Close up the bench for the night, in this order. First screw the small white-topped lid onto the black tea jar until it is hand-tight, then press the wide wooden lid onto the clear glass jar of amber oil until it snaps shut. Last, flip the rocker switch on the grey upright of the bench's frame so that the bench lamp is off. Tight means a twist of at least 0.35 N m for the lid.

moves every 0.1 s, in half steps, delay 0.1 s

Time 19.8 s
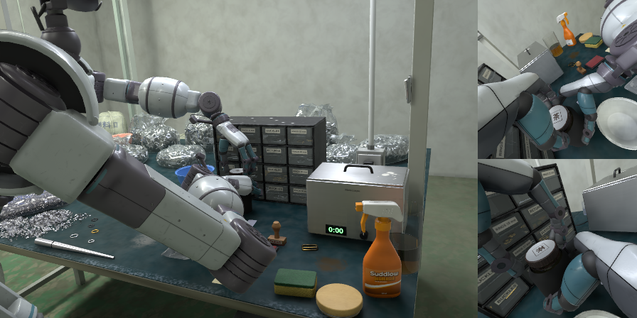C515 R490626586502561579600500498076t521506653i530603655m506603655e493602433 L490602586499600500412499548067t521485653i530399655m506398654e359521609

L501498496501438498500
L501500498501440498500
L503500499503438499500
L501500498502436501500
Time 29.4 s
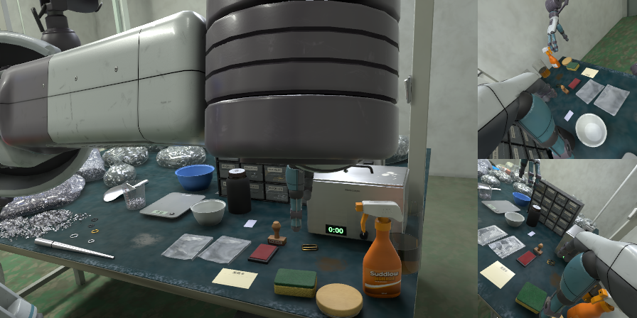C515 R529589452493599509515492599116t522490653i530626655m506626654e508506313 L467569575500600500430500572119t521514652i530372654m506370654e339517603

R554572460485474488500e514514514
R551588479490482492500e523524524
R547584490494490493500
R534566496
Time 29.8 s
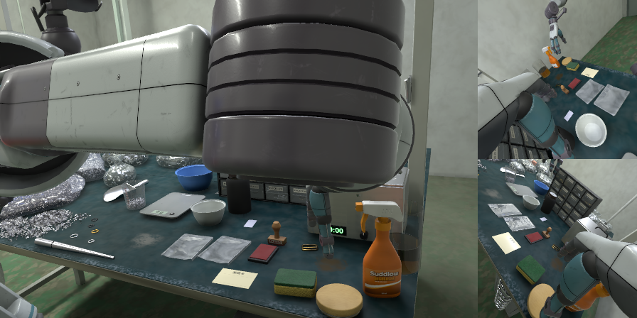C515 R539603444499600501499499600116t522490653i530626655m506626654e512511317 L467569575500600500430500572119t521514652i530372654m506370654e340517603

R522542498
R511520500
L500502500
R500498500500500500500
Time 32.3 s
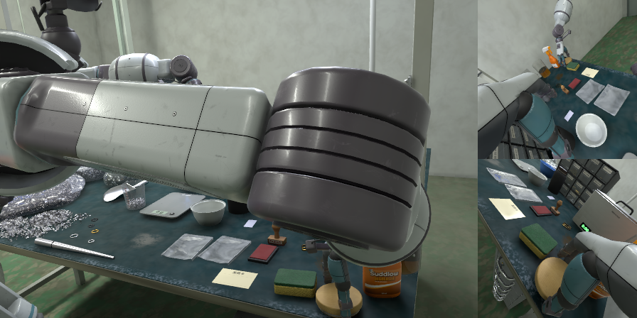C515 R545635443500600500498500600098t521502653i529626655m506615654e518523325 L467569575500600500430500572119t521514652i530372654m506370654e340517603

Rt500512501i500492502m500495500
Rt501526501i500483504m500490500
Rt501536498i500478503m500487499
Rt501533498i500483502m501485499
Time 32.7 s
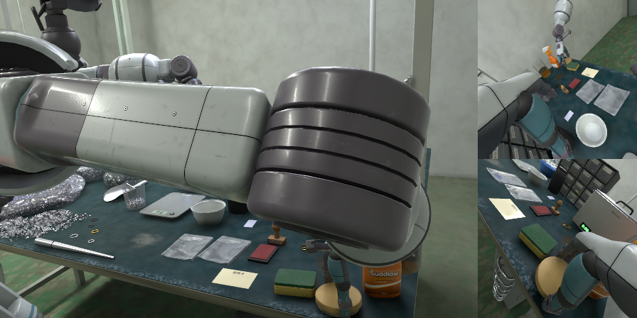C515 R545635443500600500498500600092t522505654i530619657m505616654e518523325 L467569575500600500430500572119t521514652i530372654m506370654e340517603

Rt501533498i500482502m501483499
hold
Ri499483502
Rt500534497
R500494500
R500480500
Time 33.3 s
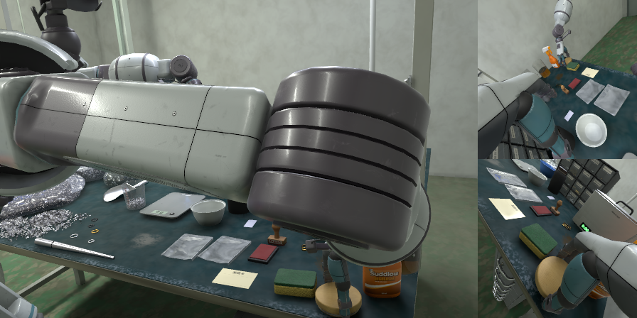C515 R545635443500600500498500600091t522505654i530618657m506616654e518523325 L467569575500600500430500572119t521514652i530372654m506370654e340517603

R498456499
R496428500e489464483
R488406504e486454480
R481396506500498500500e483456478
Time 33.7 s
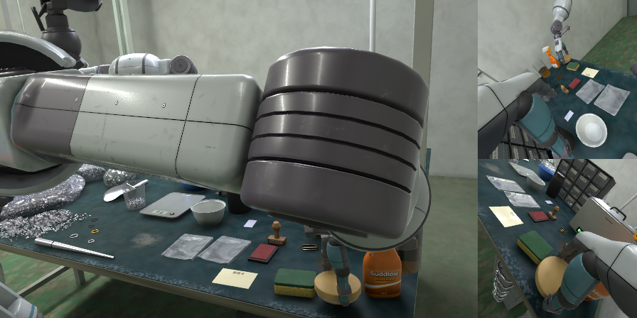C515 R544622443500600500498500600091t522505654i530618657m506616654e515517321 L467569575500600500430500572119t521514652i530372654m506370654e340517603

R476394508500496500500e481462476
R473394509500492500500e484460481
R467398509499490502500e487464489
R469390514499488502500e489460489
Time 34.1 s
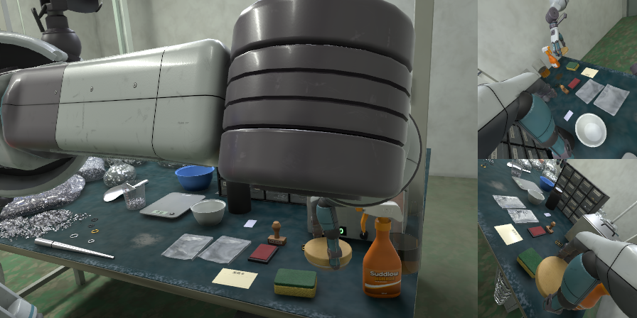C515 R539601445501600500494500600091t522505654i530618657m506616654e512509317 L467569575500600500430500572119t521514652i530372654m506370654e340517603

R473396515499486502500e494468498
R483396521499486502500e500466506
R506402530499486502500e512468519
R531422537499484502500e526472540
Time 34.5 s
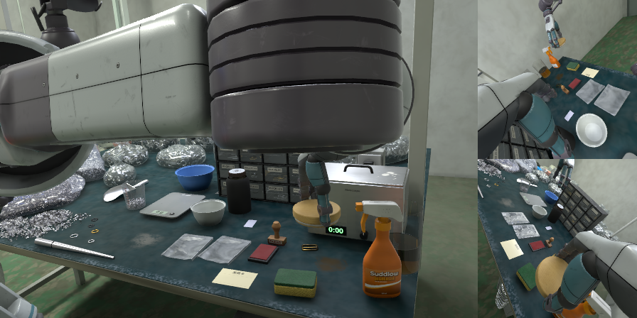C515 R535580449500600500484500599091t522505654i530618657m506616654e512502318 L467569575500600500430500572119t521514652i530372654m506370654e340517603

R559442546500484500500
R578474549499486502500
R593488553500486500500e548502576
R599502550500486500500e550510581
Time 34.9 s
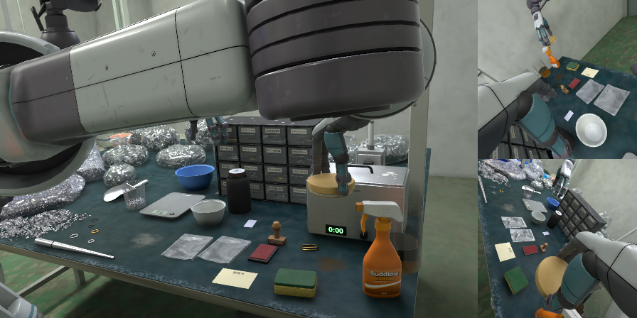C515 R550572458500600500474500596091t522505654i530618657m506616654e520500330 L467569575500600501430500572119t521514652i530372654m506370654e340517603

R599508548500486500500e547514584
R599512548500488500500e544520587
R600514547499488497500t499533497e541520590
R601510549499486497500e535522593
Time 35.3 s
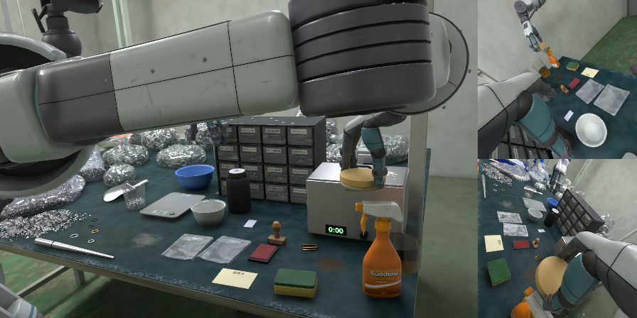C515 R570574468499600500465500594091t522505654i530618657m506616654e529504348 L467569575500600501430500572119t521514652i530372654m506370654e340517603

R598510546501486498500e533522598
R591516543501488498500e531528599
R576510535499490497500e519516584
R552506526499494497500
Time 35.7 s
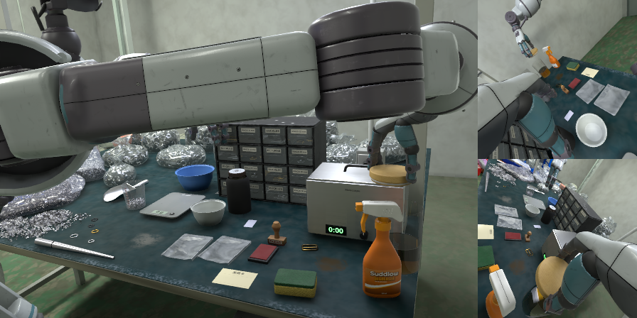C515 R588576476499600500456499590091t521505654i530618657m506616654e536509368 L467569575500600501430500572119t521514652i530372654m506370654e340517603

R529502513499496497500
R511500504
hold
hold
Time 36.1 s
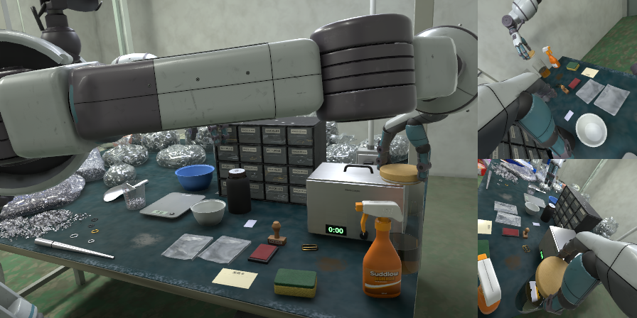C515 R592577478499600500454500589091t521505654i530618657m506616654e536510373 L467569575500600500430500572119t521514652i530372654m506370654e340517603

hold
hold
R501520498504500491500
R501542498509500482500
R501562496512500479500e492526454
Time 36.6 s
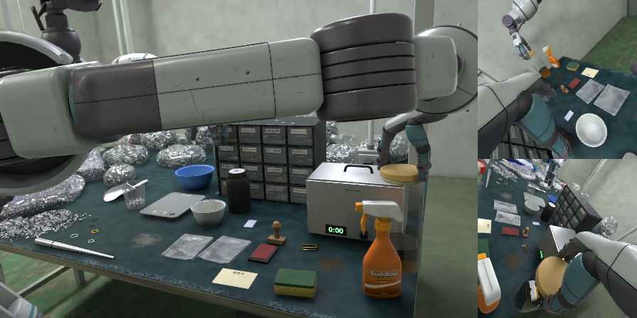C515 R592579478504600501454501589091t521505654i530618657m506616654e536512370 L467569575500600500430500572119t521514652i530372654m506370654e340517603

R501564496512500479500e492526459
R501554498508500486500t501534498i499484502e495520474
R500538500
R497524501
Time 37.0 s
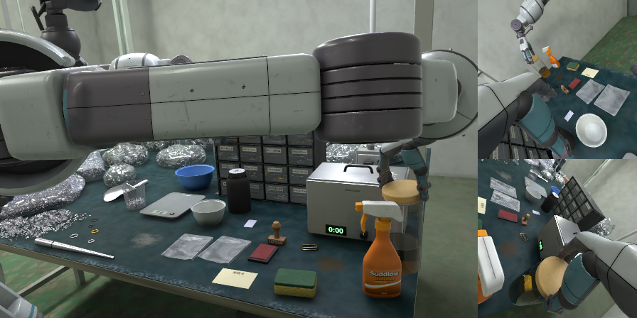C515 R593591478515599507455500589091t521505654i529618657m506616654e535516365 L467569575500600500430500572119t521514652i530372654m506370654e340517603

R494516500
R491508496499500502500
R491504495498500506500
R497504497496500511500
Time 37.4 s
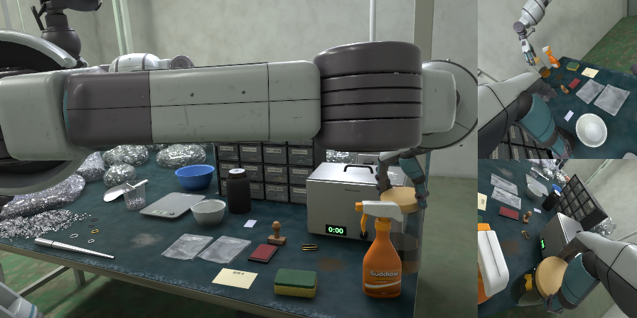C515 R592594478515599507454500589091t521505654i529618657m506616654e535517364 L467569575500600500430500572119t521514652i530372654m506370654e340517603

R504508501492500514500
R507510505492500516500
R509510505492500516500
R507508505493500512500
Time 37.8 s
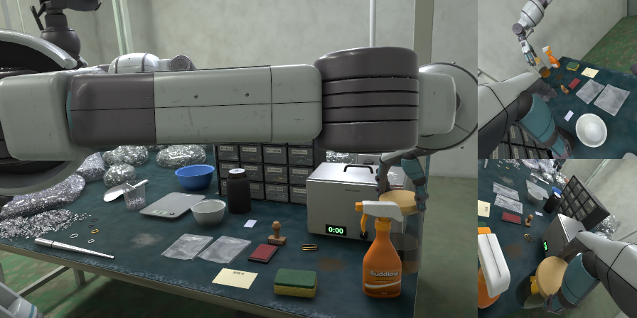C515 R592595478505600503454500589091t521505654i529618657m506616654e536520371 L467569575500600500430500572119t521514652i530372654m506370654e340517603

R506508502495500507500
R502504501
hold
hold
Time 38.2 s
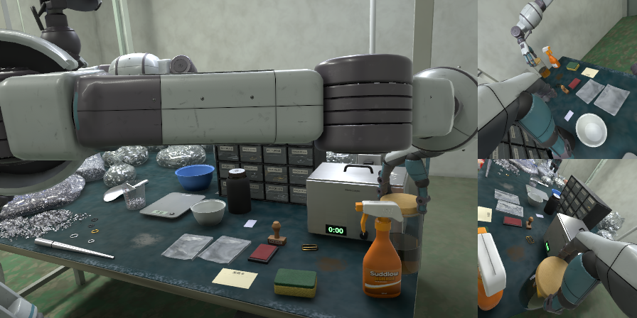C515 R592596478500600500454500589091t521505654i529618657m505616654e537521374 L467569575500600500430500572119t521514652i530372654m506370654e340517603

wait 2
Rt501525499i499488502m501487500
Rt500509500i500496501m500496500
Rt500499500i500501500m500501500
R500490500
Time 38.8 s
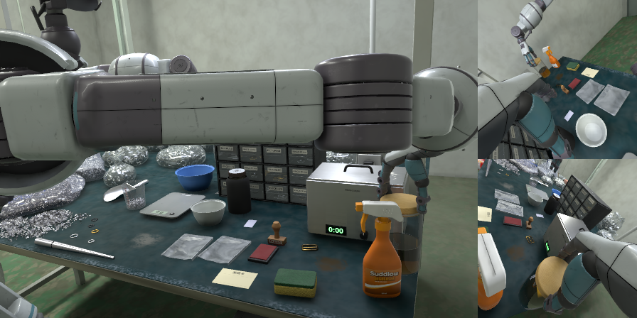C515 R592597478500600500454500589093t521504654i530619657m505617655e537521374 L467569575500600500430500572119t521514652i530372654m506370654e340517603

R500478500i500499500e502484501
R500468500m500499500e501476498
R500468500t501501500i500507498
R500478500t501505500i500505499m500498500
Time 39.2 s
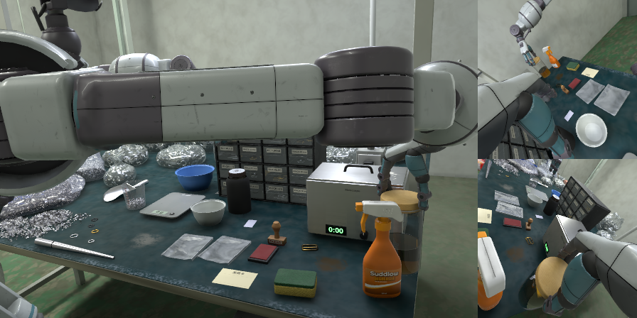C515 R592592478500600500454500589096t521502654i530620656m505618654e537517374 L467569575500600500430500572119t521514652i530372654m506370654e340517603

Rt501506500i500502499
Rt500504500m500497500
Rt500498499i500502499
Rt499501499i500500499m500496500
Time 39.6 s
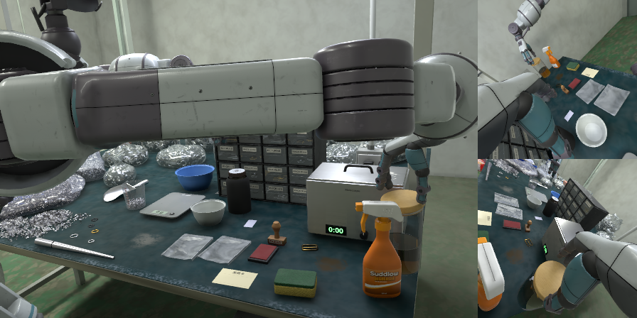C515 R592590478500600500454500589091t522507654i530623655m505615654e537517374 L467569575500600500430500572119t521514652i530372654m506370654e340517603

Rt500505500i500496500m500493500
Rt500505500i500491500m500490500
Rt500505500i500490500m500489500
Rt500503500i500489500m500495500
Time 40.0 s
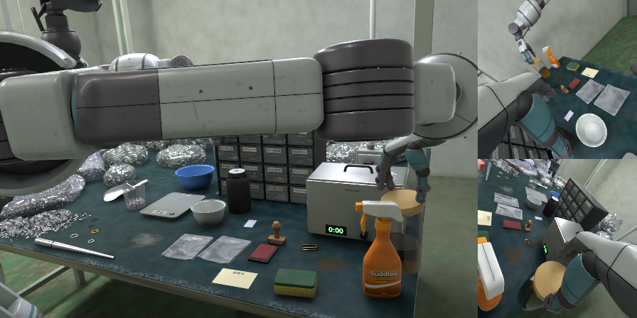C515 R592590478500600500454500589080t522511653i530617655m505606655e537517374 L467569575500600500430500572119t521514652i530372654m506370654e340517603

Rt500504500i500490500m500496500
Ri500489500
Rt500503500i500499500m500498500
Rt500513499i500495500m500495499
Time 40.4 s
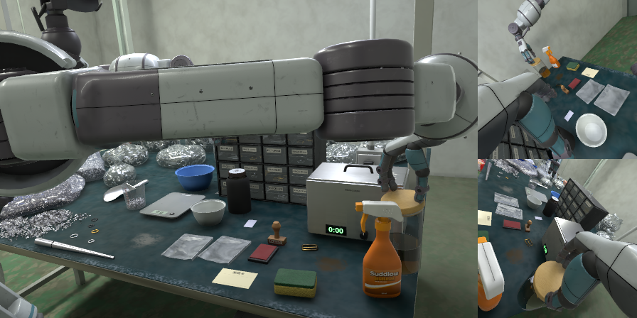C515 R592590478500600500454500589067t522515653i530604655m506601655e537517374 L467569575500600500430500572119t521514652i530372654m506370654e340517603

R500502500t500501500i500498500m500498500
R499504504t499500500i500496500
R495510507t500498500i500499499m500500501
R495516507t500499500i500497500
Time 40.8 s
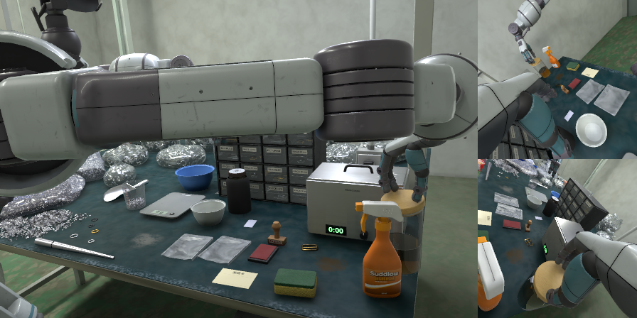C515 R592591478500600500454500589061t521518653i530601655m506598654e537517374 L467569575500600500430500572119t521514652i530372654m506370654e340517603

R499526504m500501500
R500534500
R500540500m500506502
R503542499m500507503
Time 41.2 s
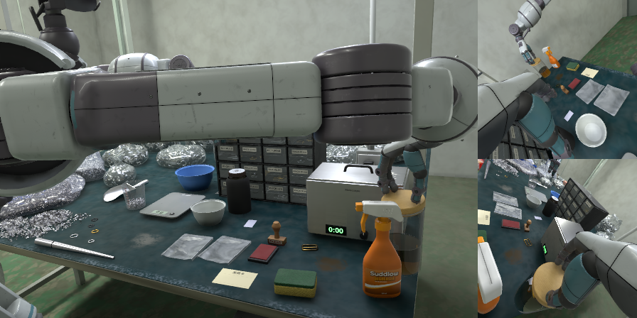C515 R591592479501600501455500589059t521517653i529599655m506593652e537518374 L466569575500600501430500572119t521514652i530372654m506370654e340517603

R504540500t500501501m500508504
R506528500m500509504
R504516500t500502501m499510504e502500507
R504504500m499511504e502496507
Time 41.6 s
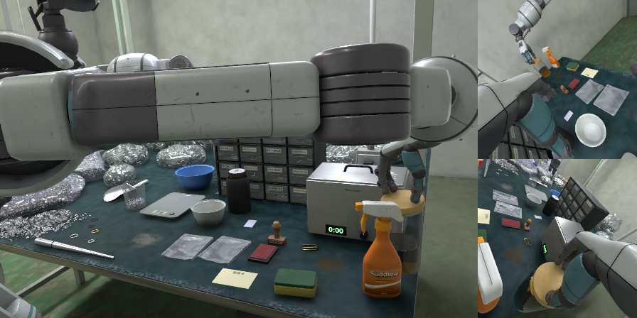C515 R592591479502600501455500589058t521518653i529599655m506594653e537518374 L466569575500600500430500572119t521514652i530372654m506370654e340517603

R503496499t500499501i500501500m499512504e500492504
R500496500t500493500i500504500m499515502
Rt500488500i500508500m500516500
Rt500488499i500510500m500512498
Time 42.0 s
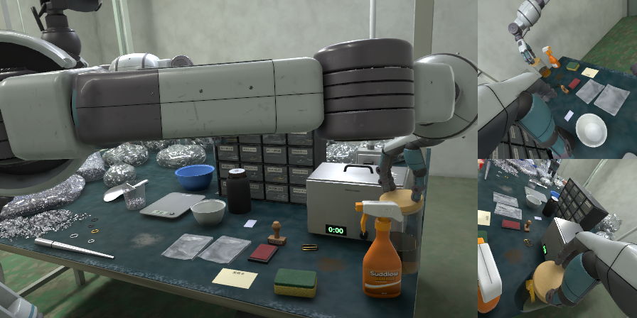C515 R592590479500600500454500589068t521516654i529601655m505608657e537517374 L467569575500600500430500572119t521514652i530372654m506370654e340517603

Rt500489499i500511499m500505498
Rt500490500i500511500m500503499
Rt500490500i500510500m500504500
hold
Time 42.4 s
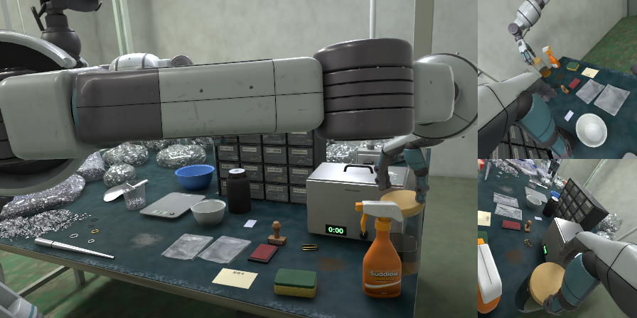C515 R592591479500600500454500589094t521501653i530615655m505617655e537517374 L467569575500600500430500572119t521514652i530372654m506370654e340517603

hold
hold
hold
hold
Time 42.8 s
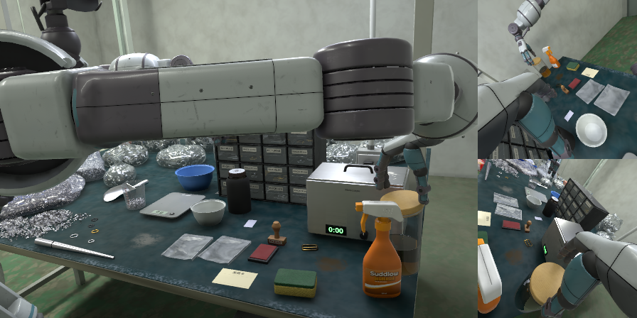C515 R592590479500600500454500589103t521496653i530619655m505620655e537517374 L467569575500600500430500572119t521514652i530372654m506370654e340517603

R497500497502500494500t500498500i500502500m500501500
R494502493505500487500m500502500
R492502488510500480500t500496500i500504500m500504500
R490506488510500478500
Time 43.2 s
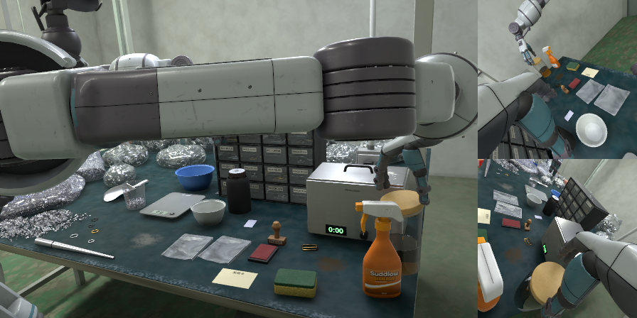C515 R591591478506600502454501589107t521494653i530621655m505621655e536516368 L467569575500600500430500572119t521514652i530372654m506370654e340517603

R495514492508500484500
R499522497
R503524503
R505518504
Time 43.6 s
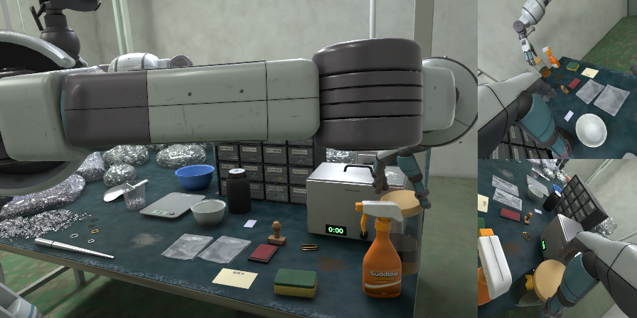C515 R591594477515599506455501589112t521492653i530624655m505624655e535518363 L467569575500600500430500572119t521514652i530372654m506370654e340517603

R502510501
R499502497501500498500e502496501
Re501494498
Rt500503500i500497500m501497500
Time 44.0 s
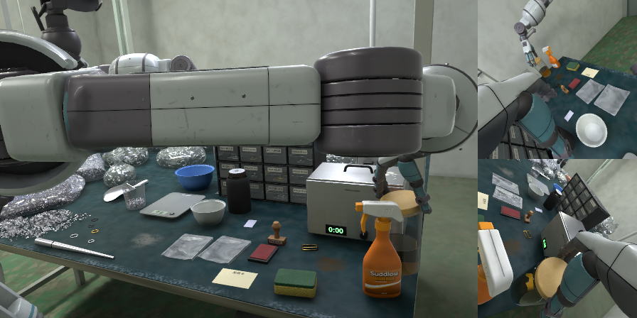C515 R591595477516599507454501589112t521492653i530624655m505624655e535518364 L467569575500600500430500572119t521514652i530372654m506370654e340517603

R500502500t500507500i500493500m501494500
Rt500510500i500491500m500491500
Rt500510500i500490500m500490500
Rt500502500i500499500m500500499
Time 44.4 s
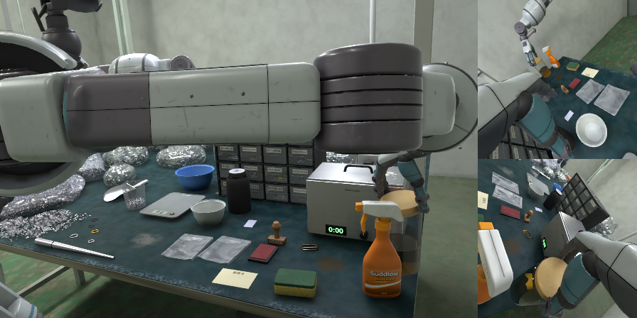C515 R591595477516598507454501589096t521500653i530616655m506617655e535518364 L467569575500600500430500572119t521514652i530372654m506370654e340517603

R500500500t501513502i500491502m500498500
Rt501528501i500483502m500494500
Rt502535499i500477501m500490500
Ri499477500
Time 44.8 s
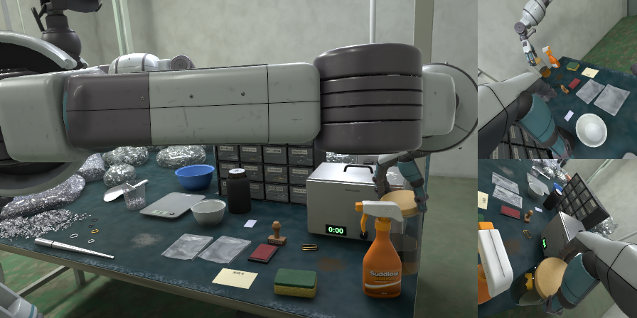C515 R591595477516598507455501589092t521503654i530615655m506615655e535518364 L467569575500600500430500572119t521514652i530372654m506370654e340517603

Rt502535498i499475500m500489500
hold
Rm500490499
hold
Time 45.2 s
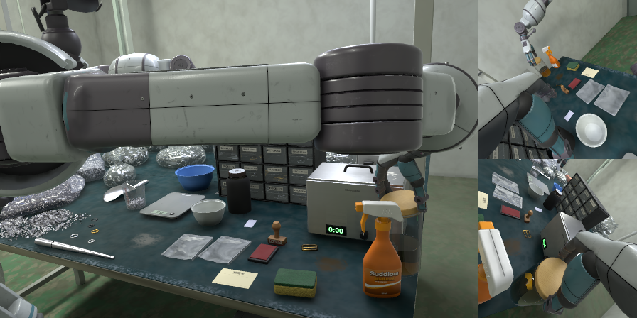C515 R592595477516598507455501589091t521503654i530615655m505614655e535518364 L467569575500600500430500572119t521514652i530372654m506370654e340517603

hold
R500498500499500502500
R500494500499500504500
R500490500498500506500
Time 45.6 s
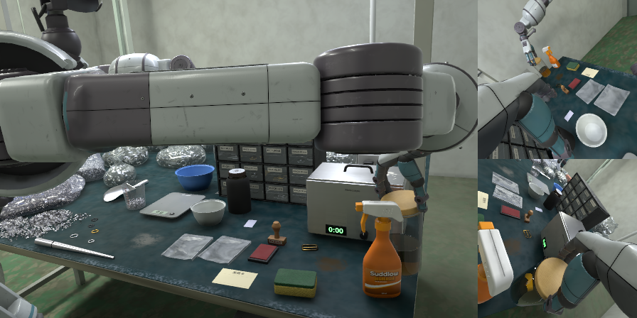C515 R592595477515599506454501589091t521503654i529615655m505614655e535518364 L467569575500600500430500572119t521514652i530372654m506370654e340517603

R500488500500500506500
R498490499499500508500
R499496497497500507500
R498502499495500509500
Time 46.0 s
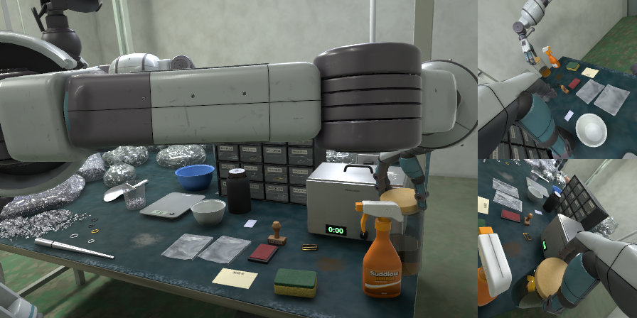C515 R591593477510599505454500589091t521503654i529615655m505614654e535518366 L467569575500600500430500572119t521514652i530372654m506370654e340517603

R500506500495500509500
R502508501496500511500
R504508501496500511500
R504508501495500509500e503500525
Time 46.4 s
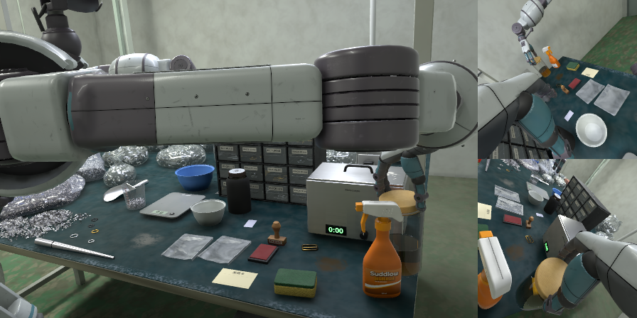C515 R591594477504600502454500589091t521503654i529615655m505614654e536519370 L467569575500600500430500572119t521514652i530372654m506370654e340517603

R504508501496500505500e502498518
R504506501e502500511
R499508502499500502500
hold
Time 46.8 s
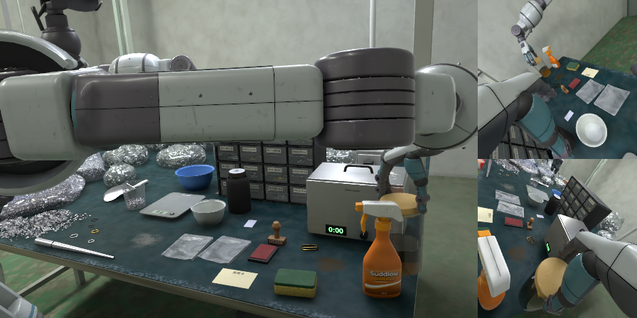C515 R592596477500600500454500589091t521503654i529615655m505614654e537519373 L467569575500600500430500572119t521514652i530372654m506370654e340517603

hold
Rt501518501i500488501m501495500
Rt501500500i500499500m500499500
Rt500499500i500501500m500501500
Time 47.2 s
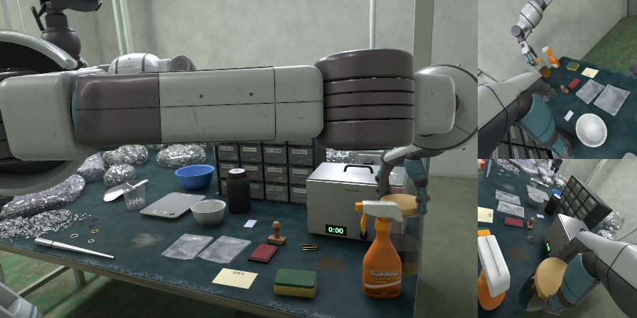C515 R591596477500600500454500589092t521502654i530615655m505614655e537519373 L467569575500600500430500572119t521514652i530372654m506370654e340517603

hold
Rt500501500i500501500m500502500
R500502500t500501500i500501500
Rt501497501i500505500m500505500
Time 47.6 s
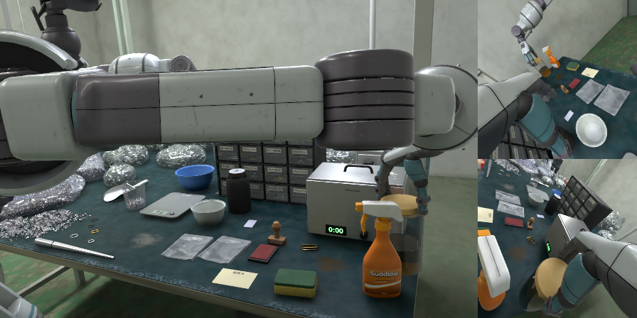C515 R591596477500600500454500589096t520500654i530617655m505616655e537519373 L467569575500600500430500572119t521514652i530372654m506370654e340517603

Rt501492500i500507500m500508500
Rt501492499i500506500
Rt500496499
R500492500m501501500
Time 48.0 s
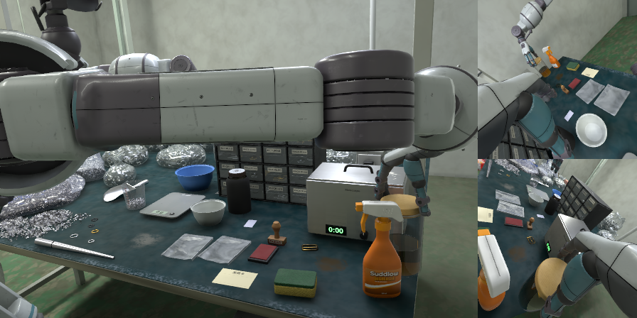C515 R591597477500600500454500589112t521492653i530624655m505624655e537520373 L467569575500600500430500572119t521514652i530372654m506370654e340517603

R500482500
R500470500i500500499
R498468499
R498474499t500503500i500500499m500497500
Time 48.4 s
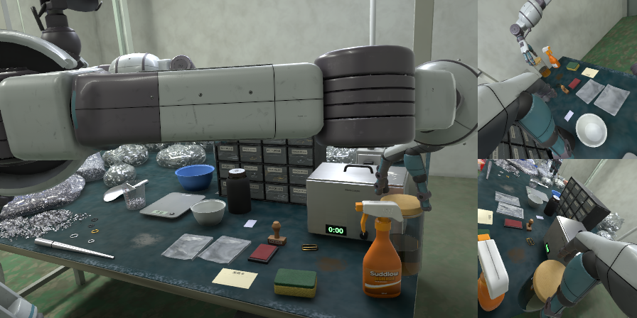C515 R591592477500600500454500589111t521492653i530623655m506624655e537518372 L467569575500600500430500572119t521514652i530372654m506370654e340517603

R499488504t500507500i500496500m500493500
Rt500509500i500493500m500490500
Rt500510500i500490500m500489500
R500502500t500510500i500490500m500489500
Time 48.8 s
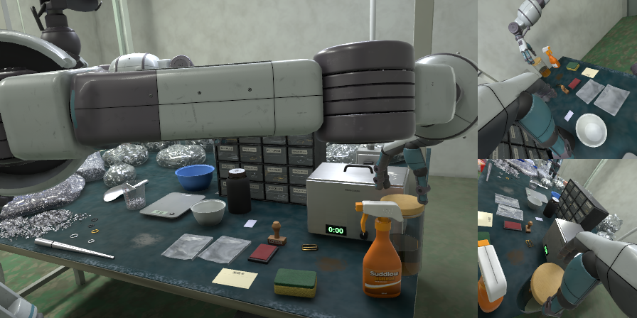C515 R591590478500600500454500589093t521502654i530616655m506614655e537517372 L467569575500600500430500572119t521514652i530372654m506370654e340517603

Rt500511500i500490500m500489500
Rt500510500i500489500m500489500
Rt500510500i500489500m500495500
Rt500502500i500495500m500495500
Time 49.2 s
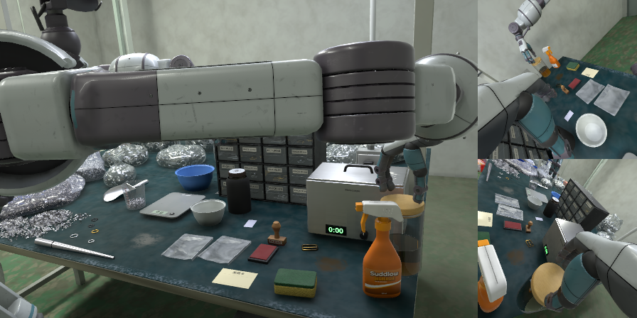C515 R591590478500600500454500589067t521514654i530603655m506601655e537517372 L467569575500600500430500572119t521514652i530372654m506370654e340517603

Rt500502500i500496500
Rt500502500
Rt500505500i500495500
Rt500499500i501500500
R500502500t500500499i500499500
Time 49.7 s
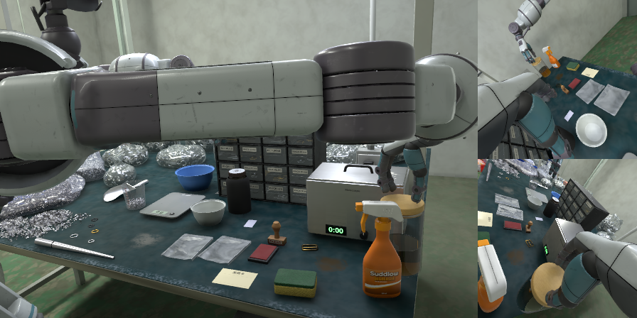C515 R591590478500600500454500589059t521518654i530597655m506599655e537517372 L467569575500600500430500572119t521514652i530372654m506370654e340517603

R502508501i500501500e499496502
R502514501t500501500
R502520501
R500520500
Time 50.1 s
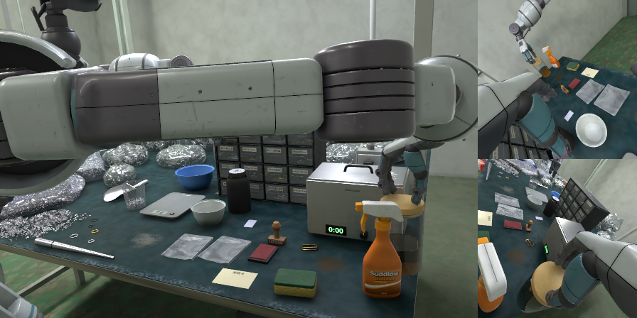C515 R591593478500600500454500589060t521517653i530598655m506599655e537518373 L467569575500600500430500572119t521514652i530372654m506370654e340517603

R500518500
R500518500t500501500
hold
hold
